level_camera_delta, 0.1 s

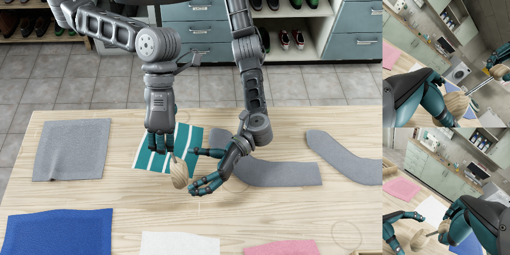R -66 651 445, -1 100 0, -3 0 -100, 31, tips 15 22 125, 21 68 125, 4 68 125, -13 66 121. L -13 793 447, -98 19 -3, -3 0 100, 96, tips 15 12 123, 21 -106 124, 4 -106 125, -13 -107 122. Base. Camera 932, -2 80 59, 100 2 0

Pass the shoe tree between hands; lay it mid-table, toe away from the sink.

R500499500500500500485t501517496i500491498m500495498r500499500 L463509500500500500500 B500500500
